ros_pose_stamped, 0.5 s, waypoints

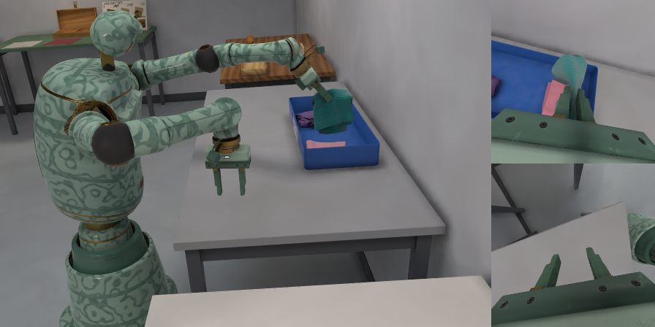R 470 -334 921, 0 0 -100, -99 15 0, 50. L 803 77 1021, 64 -1 -77, -2 -100 0, 12. Base. Camera 512 -1419 1510, 0 90 -43, 100 -3 -7
right_pose: {position: {x: 0.4703, y: -0.3337, z: 0.9210}, orientation: {x: 0.652, y: -0.759, z: 0.000, w: 0.001}}
right_gripper: {position: 0.0498}
left_pose: {position: {x: 0.8026, y: 0.0765, z: 1.0211}, orientation: {x: 0.940, y: -0.007, z: 0.340, w: 0.004}}
left_gripper: {position: 0.0123}
base: {forward: 0.0000, left: 0.0000, turn_left: 0.000}

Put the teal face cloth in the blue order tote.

right_pose: {position: {x: 0.4703, y: -0.3337, z: 0.9209}, orientation: {x: 0.652, y: -0.759, z: 0.000, w: 0.001}}
left_pose: {position: {x: 0.8019, y: 0.1201, z: 0.9490}, orientation: {x: 0.955, y: -0.008, z: 0.296, w: 0.003}}
left_gripper: {position: 0.0077}
base: {forward: 0.0000, left: -0.0001, turn_left: 0.000}
